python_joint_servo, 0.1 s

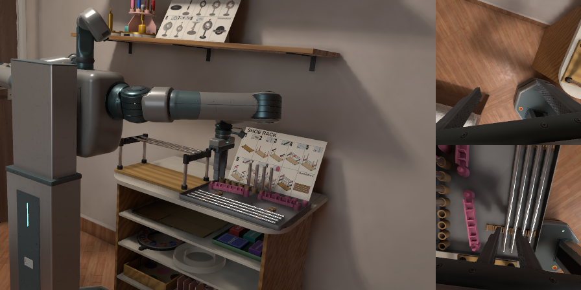R joints 104 69 -117 128 -94 76 -29, 451 -368 109, 0 0 -100, -100 5 0, 34. L joints 93 84 -75 122 -80 104 -118, 419 480 261, 0 0 -100, 39 -92 0, 128. Torso joints 666. Base. Camera -956 -1132 602, 85 47 -22, 50 -86 8
right.servo_j([1.818, 1.206, -2.037, 2.230, -1.643, 1.328, -0.507])
right.gripper.move(0.034)
left.servo_j([1.615, 1.468, -1.316, 2.137, -1.403, 1.819, -2.054])
left.gripper.move(0.128)
torso.move(0.666)
base.move(0.000, 0.000, 0.000)

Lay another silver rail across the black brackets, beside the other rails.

right.servo_j([1.822, 1.234, -2.072, 2.219, -1.668, 1.309, -0.542])
left.servo_j([1.615, 1.468, -1.317, 2.136, -1.405, 1.819, -2.054])
